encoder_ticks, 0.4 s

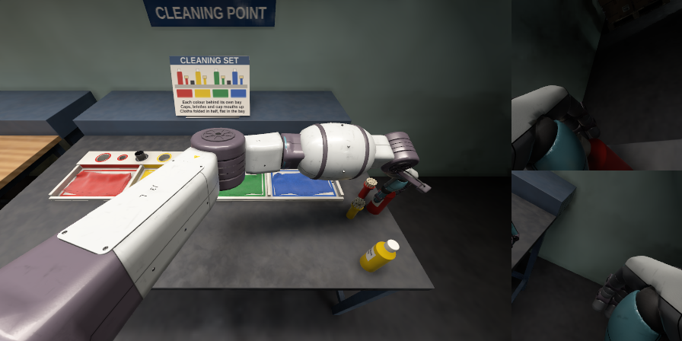R joints 135 118 -100 110 81 -64 4, 423 -747 259, 0 0 -100, 98 -20 0, 56, tips 22 20 153, 30 96 155, 6 96 154. L joints 99 -12 -92 75 58 -54 31, 597 -471 106, 0 0 -100, -45 89 0, 68, tips 21 -14 153, 30 -102 154, 6 -102 154. Torso joints 472. Base. Head 0 46. Camera 201 0 635, 70 0 -72, 0 -100 0
3580,3396,907,3302,2973,1319,2091,56,22,20,153,30,96,155,6,96,154,3177,1916,999,2904,2707,1433,2395,68,21,-14,153,30,-102,154,6,-102,154,472,0,0,2048,2047,2569

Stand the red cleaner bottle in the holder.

3580,3396,907,3302,2973,1320,2091,55,22,20,153,30,95,155,6,96,154,3179,1916,996,2904,2709,1436,2397,59,22,-20,153,30,-96,154,6,-97,154,473,0,0,2048,2049,2569
